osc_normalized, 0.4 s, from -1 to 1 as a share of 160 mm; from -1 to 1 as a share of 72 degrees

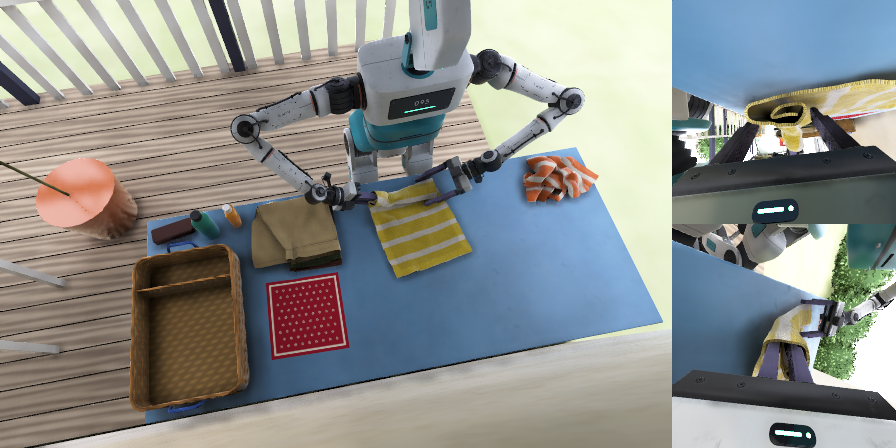R 301 -152 61, 4 87 -50, 2 50 87, 14. L 289 26 25, 1 -88 -48, 100 2 0, 96. Base. Camera 850 -400 1296, -37 6 -93, 22 98 -3

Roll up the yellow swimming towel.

[0.000, 0.000, 0.000, 0.000, 0.000, 0.000, 0.78, -0.012, 0.001, -0.001, 0.000, 0.000, 0.000, -0.01, 0.000, 0.000, 0.000]
